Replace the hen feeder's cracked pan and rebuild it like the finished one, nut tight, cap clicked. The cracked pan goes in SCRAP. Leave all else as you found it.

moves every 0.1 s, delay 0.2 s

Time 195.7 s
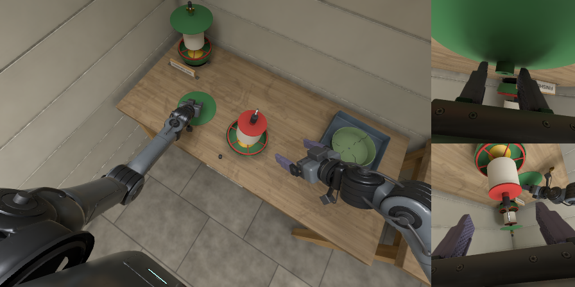C569 R558644296468571563411500455094e611602185 L476719388521564574404500528046e431647271

L500500500500500500460
L500500500500500500460
hold
hold
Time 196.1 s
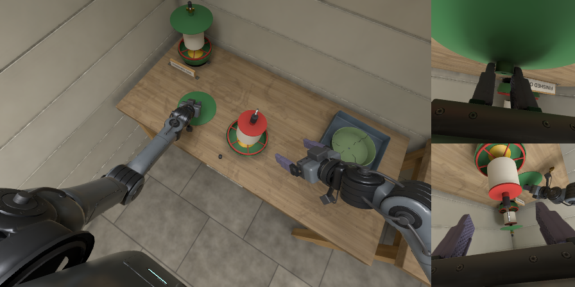C569 R558644296468571563411500455094e611602185 L476719388521564574404500528025e431647271

L501493500
L501480499
L504466497500502500500
L510458493500504501500
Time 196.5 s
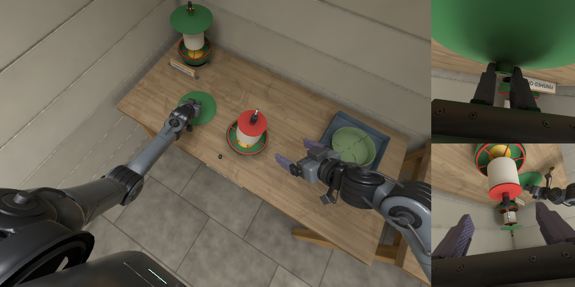C569 R558644296468571563411500455094e611602185 L476717388521564574404500528024e431647271

L515453489500505501500
L519452487499506500500
L521452485499507500500
L521451485500507500500
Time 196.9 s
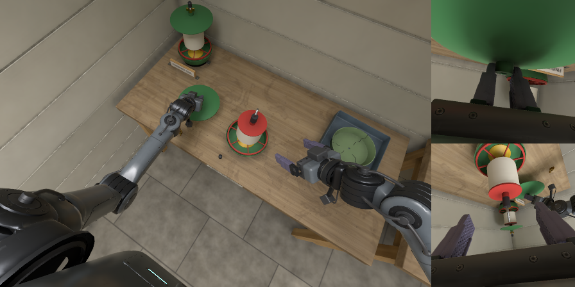C569 R558644296468571563411500455094e611602185 L481698384525565572406499533024e426649265

L521452485500507500500
L521452485500507499500
L522451486500508499500
L522451485500508500500
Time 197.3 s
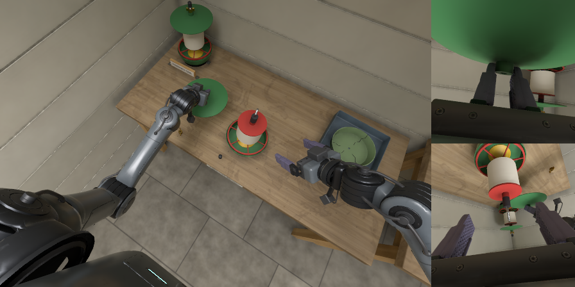C569 R558644296468571563411500455094e611602185 L490677377532566568410500543024e425650262

L522451485500507500500
L522452485499507500500
L523453484500507500500
L527455481500508499500
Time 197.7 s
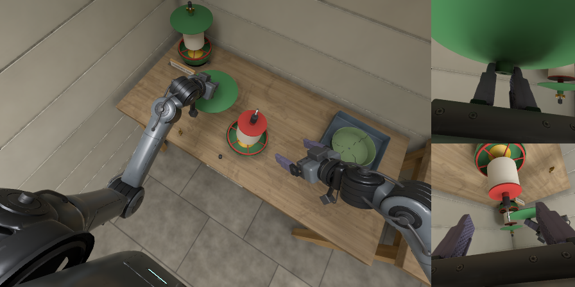C569 R558644296468571563411500455094e611602185 L499655370540566564415500553024e431650262

L532463477500508499500
L538473473500508500500
L541483469500508500500
L543492467501508499500
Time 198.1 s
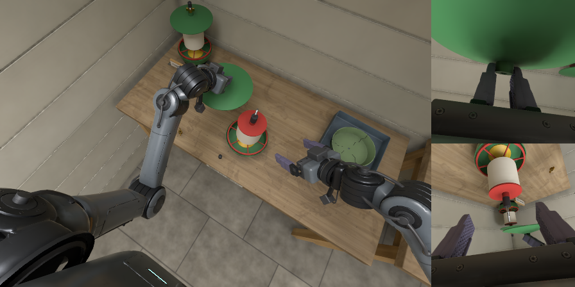C569 R558644296468571563411500455094e611602185 L512638360547565559422500562024e448648262

L544498466501507499500
L543500467500507499500
L536506472500506499500
L524516482500504499500
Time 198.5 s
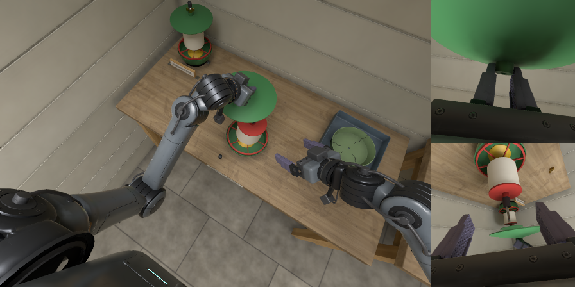C569 R558644296468571563411500455094e611602185 L530635345553565554429500570024e448648263

L511523491
L504523497500501500500
L501517499
hold
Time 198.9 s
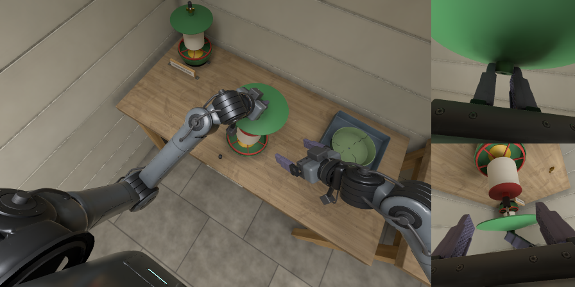C569 R558644296468571563411500455094e611602185 L539642338557565551433500574024e442648267

hold
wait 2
L499501501
L499503502
L499508501
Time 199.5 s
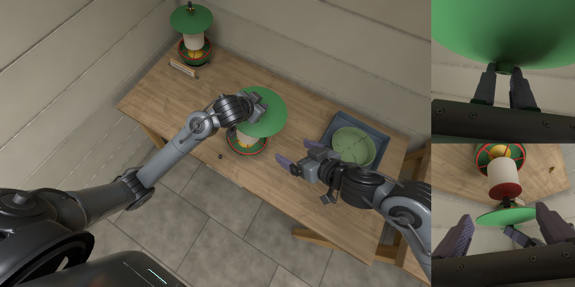C569 R558644296468571563411500455094e611602185 L539645338557565551433500574024e439648267

L500511500
L500508500
L500503500
hold
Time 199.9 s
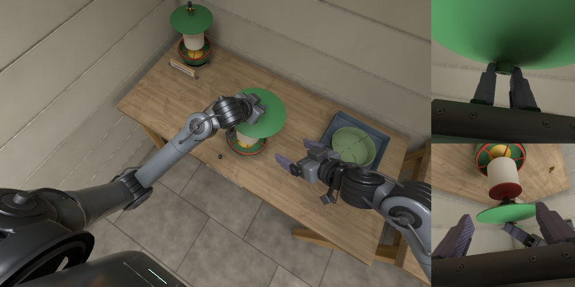C569 R558644296468571563411500455094e611602185 L539648339557565551433500574024e437648268

hold
L500506500
L500512500
L499513500
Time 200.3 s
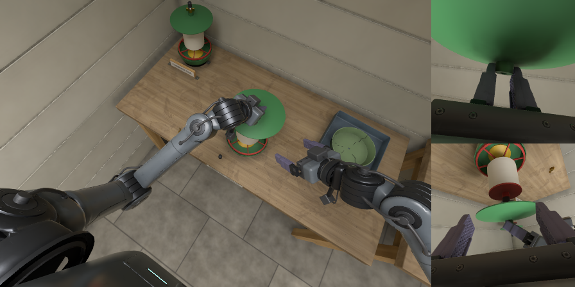C569 R558644296468571563411500455094e611602185 L539649339557565551433500574024e436648268

L500509500
L500506500
L500504501
hold
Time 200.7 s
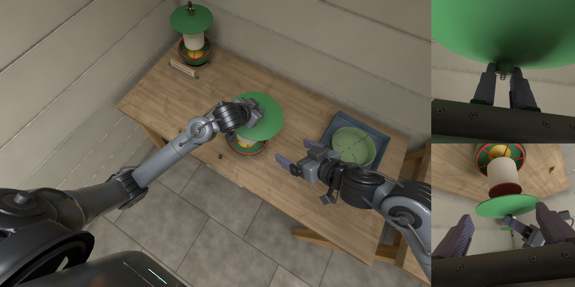C569 R558644296468571563411500455094e611602185 L539654339557565551433500574024e434648268

L499501500
L500500499
L500501498
L500503499
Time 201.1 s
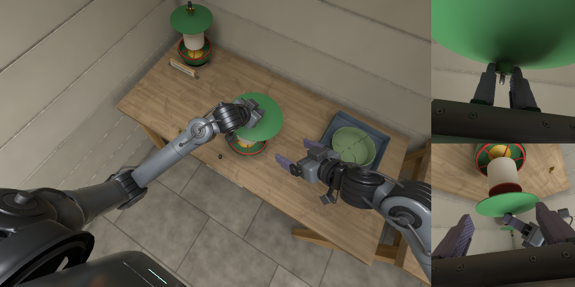C569 R558644296468571563411500455094e611602185 L539655339557565551433500574024e433648268

L500504501
L500503501
hold
hold
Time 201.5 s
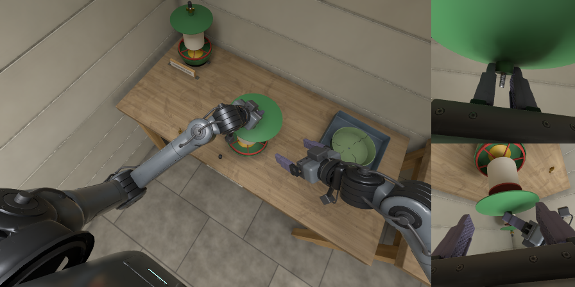C569 R558644296468571563411500455094e611602185 L539657339557565551433500574024e433648268

L500503500
L500506500
L500507500
L500506500
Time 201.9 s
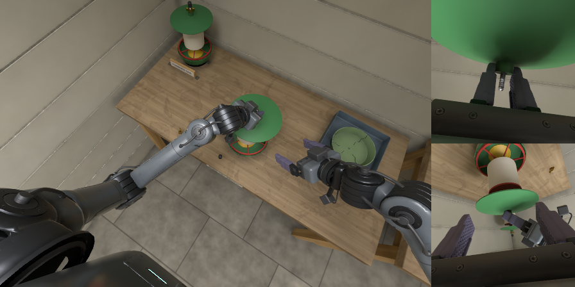C569 R558644296468571563411500455094e611602185 L539658339557565551433500574024e432648268

hold
L500501500
hold
hold
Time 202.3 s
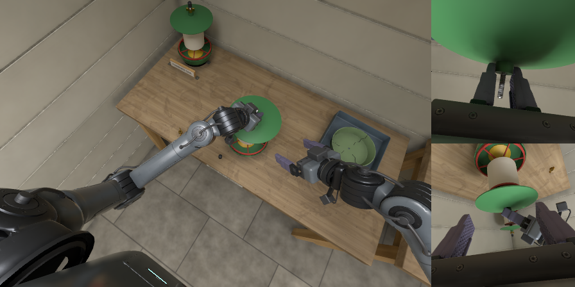C569 R558644296468571563411500455094e611602185 L539660339557565551433500574024e431648268

L500500500500500500528
hold
hold
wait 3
Le496498505
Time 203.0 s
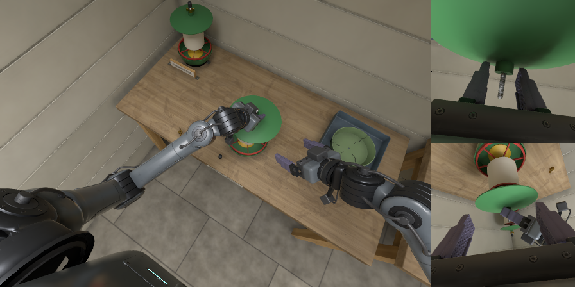C569 R558644296468571563411500455094e611602185 L539660339557565551433500574048e431648268

Le490494516
Le485489526
L500499501e484486530
Le485484531
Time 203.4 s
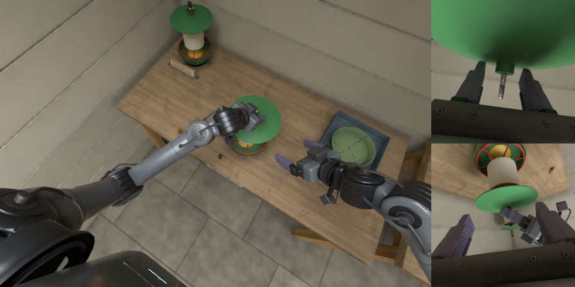C569 R558644296468571563411500455094e611602185 L539660338557565551433500574052e429647271

Le486482531
Le488480530
Le490479529
Le491478528
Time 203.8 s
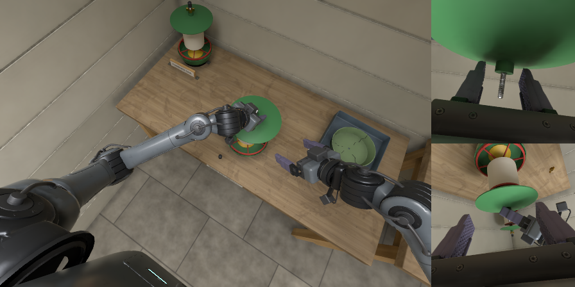C569 R558644296468571563411500455094e611602185 L539660339556564551433500574052e423640285

Le493476527
Le495475526
Le497474526
Le498473524
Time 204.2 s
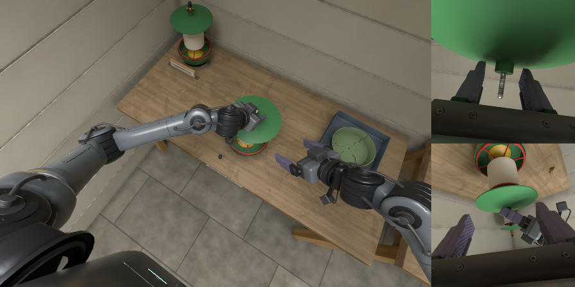C569 R558644296468571563411500455094e611602185 L539660339557564551433500574052e419630298

Le500473522
Le501472521
L496496496e498478515
L488487490e489487507
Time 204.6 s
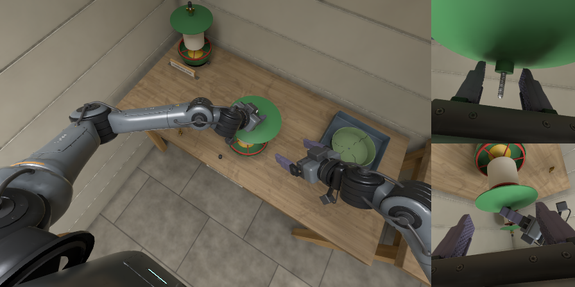C569 R558644296468571563411500455094e611602185 L539660339557564551433500574052e419618308

L479481490498499500500
L470478500494497501500
L465481515490494502500e485489502
L463488527486492503500e489485505
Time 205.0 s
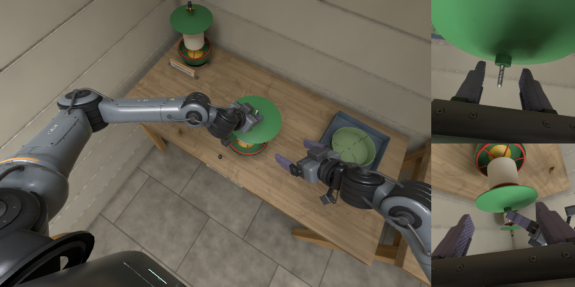C569 R558644296468571563411500455094e611602185 L534655336556565551432501574052e415611312

L462499529484490503500e490487504
L460512523484489504500e489491502
L460525514485488504500
L461535507485488504500
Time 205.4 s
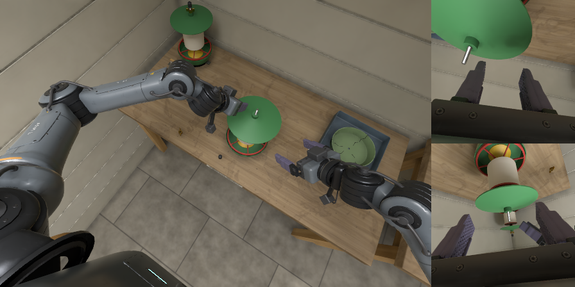C569 R558644296468571563411500455094e611603185 L518650345549576544424512564052e408606313

L462542503486488505500
L462543502487488505500
L462543501487488505500
L461544500487488506500
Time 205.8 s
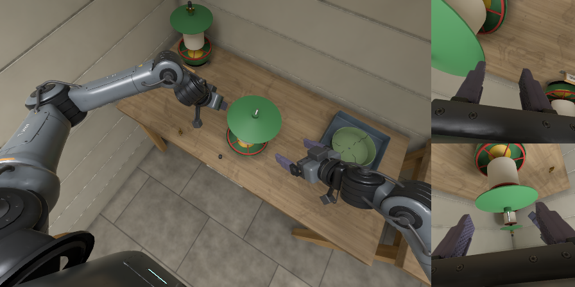C569 R558644296468571563411500455094e611602185 L501664349536587533413519546052e402606312

L462544500488488507500
L462543500489488507500
L462543500489487507500
L462543500490487507500
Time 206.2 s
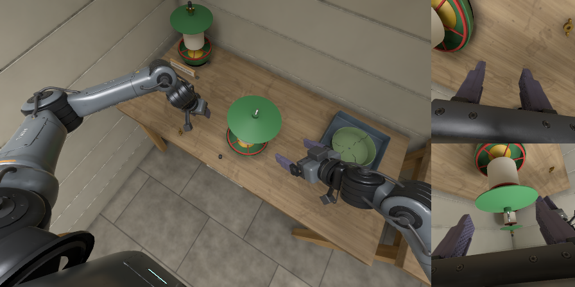C569 R558644296468571563411500455094e611602185 L484683350523595521405517525052e399608309

L463541500491487507500e506507498
L463540501491487508500e509506500
L468535501492489507500
L476527500494492506500
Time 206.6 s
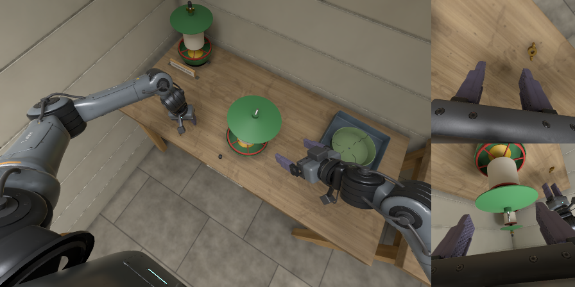C569 R558644296468571563411500455094e611602185 L467702350510599509401509504052e400612307

L485517499497495504500
L494506500
hold
hold
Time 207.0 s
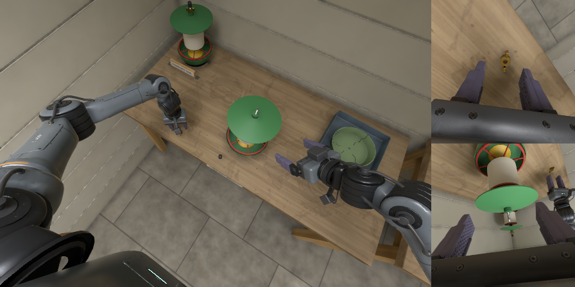C569 R558644296468571563411500455094e611602185 L456715350500600500400500490052e404615307

hold
Le501504497
Le502512492
Le503518487
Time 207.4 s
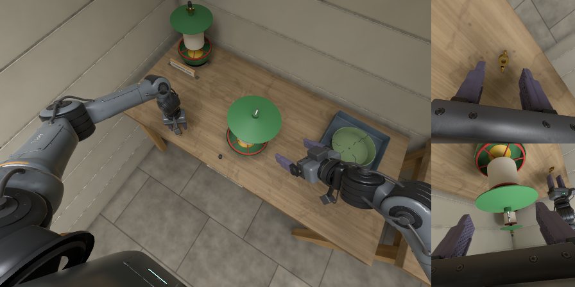C569 R558644296468571563411500455094e611602185 L456715350500600500400500490052e404615307

L500501500e505520486
Le506519485
Le507519485
Le508518485
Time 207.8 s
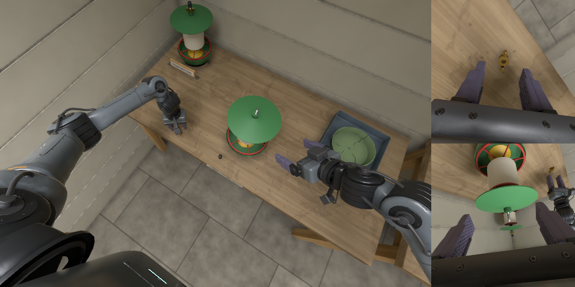C569 R558644296468571563411500455094e611602185 L456715350500600500400500490052e405622302

Le510518484
Le512518484
Le513518484
Le514517484
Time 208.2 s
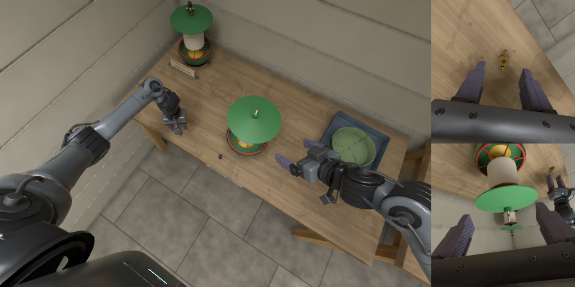C569 R558644296468571563411500455094e611602185 L456715350500600500400500490052e409630295

Le516515483
L500500500e517515483
Le517514483
Le517513483
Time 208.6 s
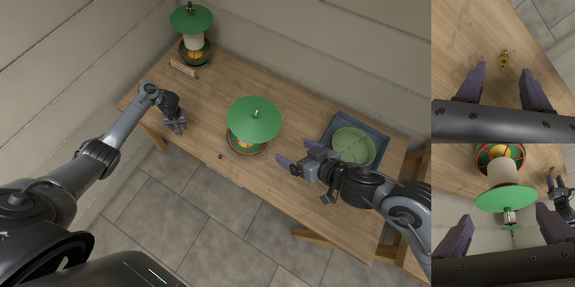C569 R558644296468571563411500455094e611603185 L456715350500600500400500490052e415637288

Le517512483
L500500500e516511483
Le515509483
Le510506487
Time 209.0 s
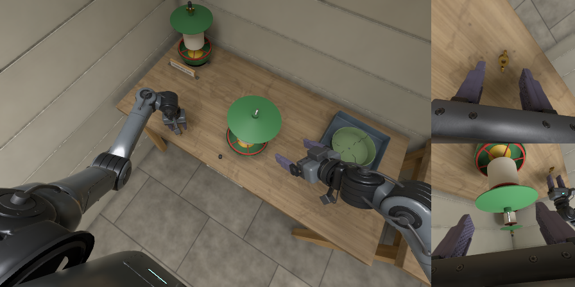C569 R558644296468571563411500455094e611602185 L456715350500600500400500490052e423643280

hold
hold
L500509500
L501519499
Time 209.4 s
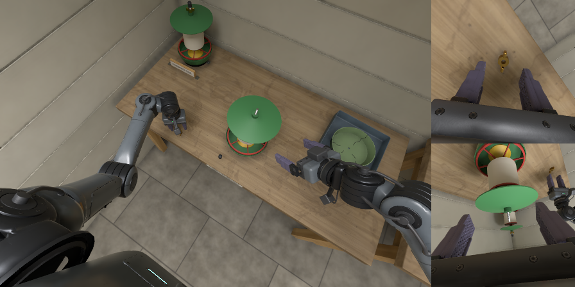C569 R558644296468571563411500455094e611602185 L456715350500600500400500490052e427646275

L499521498
L499518499
L500515500
L501512500
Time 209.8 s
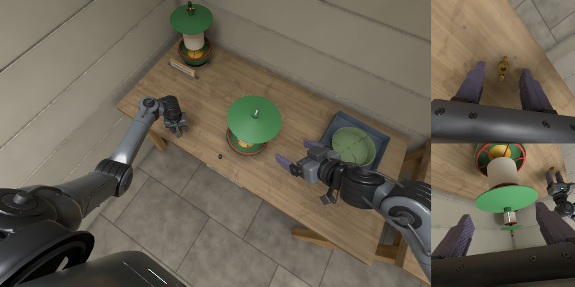C569 R558644296468571563411500455094e611602185 L456722350500600500400500490052e423645276

L500507500
L500502500
hold
hold
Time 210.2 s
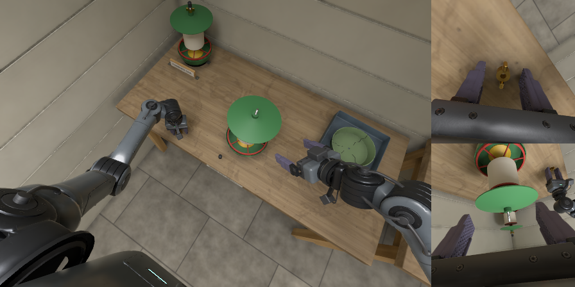C569 R558644296468571563411500455094e611602185 L456726350500600500400500490052e422644277

L500500500499499500460
L500500500499499500460
L500500500500500500460
L500500500
hold
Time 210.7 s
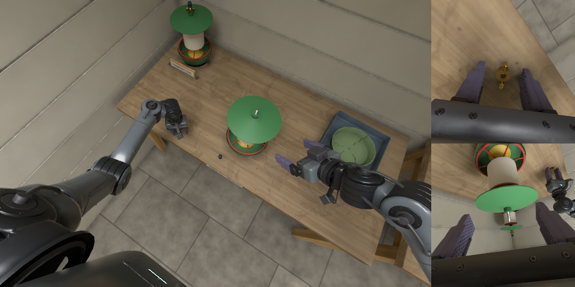C569 R558644296468571563411500455094e611602185 L456726350500600500401500489052e422644277

L500500500500500500460
hold
L500500500
hold
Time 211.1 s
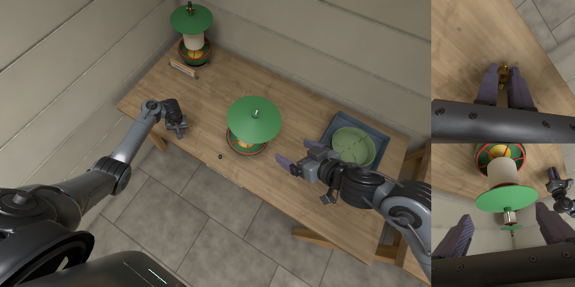C569 R558644296468571563411500455094e611602185 L456726350500600500401500490019e422644277

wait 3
R500498500 L500498500
R500493500e501492500 L500493500e499493500
R500485500e500484499 L500486500e499484500
R500479501e500479500 L500479501e500479500
R500475500e501477501 L501474500e501480499
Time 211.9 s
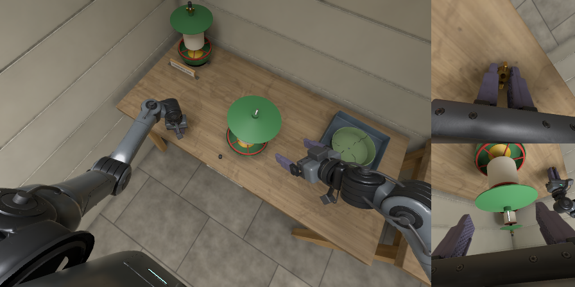C569 R558644296468571563411500455094e611602185 L456726349500600500401500490019e422644277

R500475500e501478501 L500474500e501481499
R501478500e500479500 L500479500e500480499
R500480500e500480500 L500480500e500479500
R500481500e500480499 L500480500e499479500
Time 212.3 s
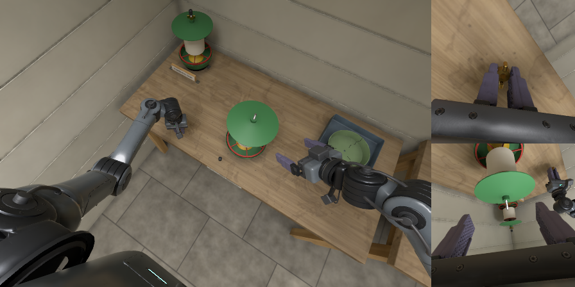C569 R558642296468571563411500455094e611601185 L456724350500600500401500490019e422644277

R500479500e500479500 L499479500e499480500
R500480500e500480500 L499481500e499480500
R500480500e500480500 L500481500e500480500
R500484500e499481499 L500483500e499479501
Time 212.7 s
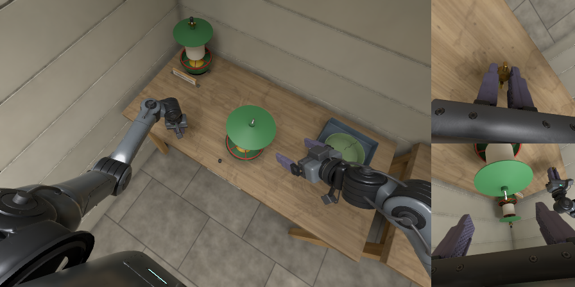C569 R558642296468571563411500455094e611601185 L456725350500600500401500490019e422644277

R500490501e499485499 L500489500e498482501
hold
hold
hold
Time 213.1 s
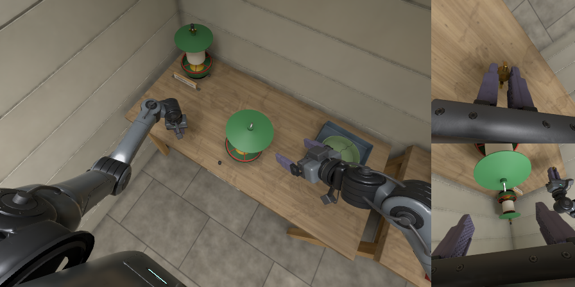C569 R558644296468571563411500455094e611602185 L456726350500600500401500490019e422644277

R500498500
hold
R500503500 L504496500
R500514500 L511487499500499500500
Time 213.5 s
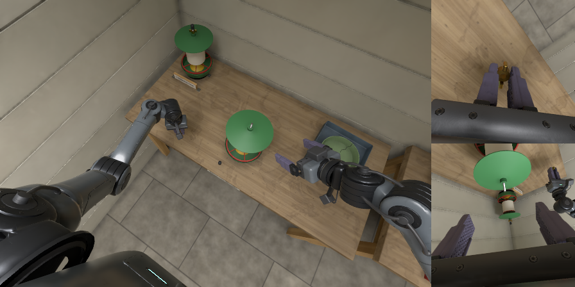C569 R558644296468571563411500455094e611602185 L456726350500600500401500490019e422644277

R500525499 L520476497500498500500
R500535499 L528468496500496500500
R500539500 L533463495500496500500
R500540500 L535461495500496500500
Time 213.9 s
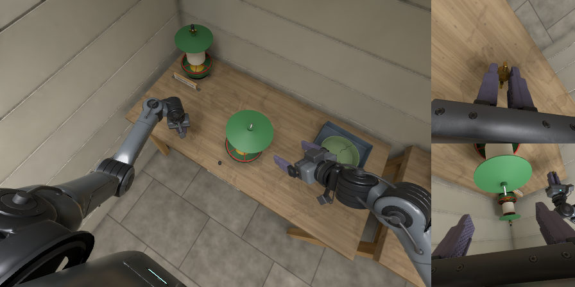C569 R558652296468571563411500455094e609606184 L462719349500600500401500487019e429646274

R500536500 L537462495500496501500
R500527499 L539465494499496501500
R500517500 L541467494499495500500
R500509500 L544470494500495500500
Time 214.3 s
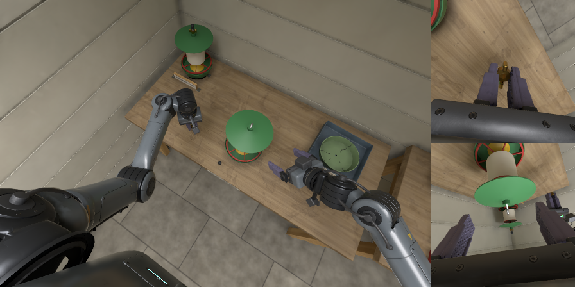C569 R557667296468571563411500455094e606611182 L475704346500600500402500482019e443646271

L546473494500496500500
L546476493500496500500
L547476493500496500500
L547477493500496500500e524486507
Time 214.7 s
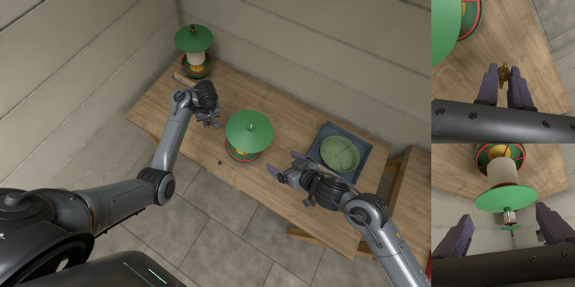C569 R558672296468571563411500455094e605613182 L494691344500600500403500475019e457643270

L547477494500496500500
L548477494500496499500
L547478493500496499500
L545479493500496500500
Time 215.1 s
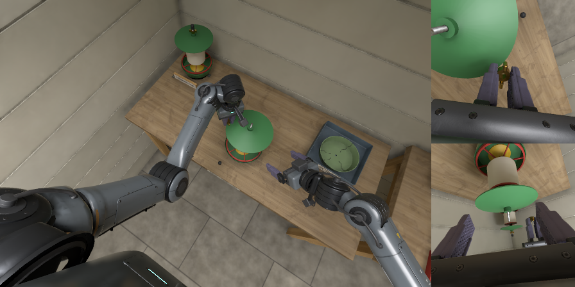C569 R558672296468571563411500455094e605613182 L515681340500600500405500469019e467638272

L538486495500497500500
L524502497500498500500
R499500500500500501500 L511513498
R499500499 L503510499
